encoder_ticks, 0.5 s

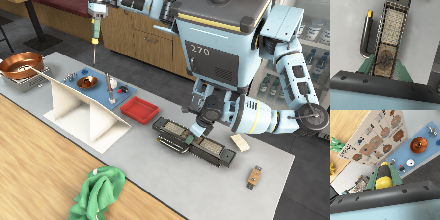R joints 145 83 -88 122 100 -101 -111, 394 -408 380, 32 1 -95, -46 -87 -17, 29. L joints 79 41 -75 116 -109 75 -20, 406 96 61, -1 -34 -94, -100 0 1, 57. Torso joints 439. Base. Camera 1006 387 802, -60 -43 -67, -57 82 -1
3701,2992,1043,3433,3183,893,784,29,2945,2515,1200,3373,807,2903,1824,57,439,0,0,2048

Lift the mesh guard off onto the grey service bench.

3701,2993,1043,3433,3183,893,784,0,2970,2497,1213,3439,815,2949,1903,47,439,0,0,2048
